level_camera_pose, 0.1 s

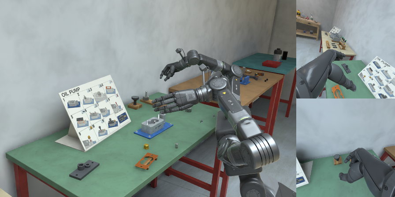R 120 483 1787, -56 78 -28, -45 0 89, 24, tips 15 18 125, 15 72 126, 6 43 74, -10 40 66, -22 39 60. L 81 405 1128, -73 49 47, 61 16 77, 96, tips 15 12 123, 21 -106 124, 4 -106 125, -13 -107 122, -28 -104 102. Base. Camera 714, 2 33 94, 100 -5 0
R530621697444578472455500589024t500500500i500500500m500500500r500500500l500500500 L520601532427549547561516577096t500500500i500500500m500500500r500500500l500500500 B500500500

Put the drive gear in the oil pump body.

R524627708448581473453499588019t500502499i500495499l501500500
